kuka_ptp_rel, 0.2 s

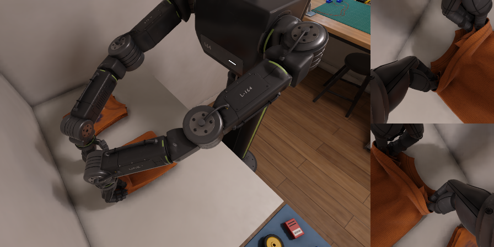R joints 67 6 -81 37 70 -73 20, 588 -83 41, -56 -11 -82, 80 18 -57, 0, tips 13 35 105, 18 44 106, 2 38 106, -11 38 102, -24 40 92. L joints 67 1 -81 31 70 -72 17, 590 62 41, -55 13 -82, -80 19 57, 0, tips 12 -30 106, 18 -39 105, 4 -39 106, -11 -38 102, -23 -40 92. Torso joints 765. Base. Camera 577 398 738, -37 -49 -79, -79 61 -1

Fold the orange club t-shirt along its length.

R: PTP_REL {A1 -0.05, A2 -0.01, A3 0.22, A4 -0.38, A5 0.18, A6 0.30, A7 -0.46}
R: GRIP(0.6)
L: PTP_REL {A1 -0.11, A2 0.37, A3 0.12, A4 0.57, A5 0.03, A6 0.25, A7 0.10}
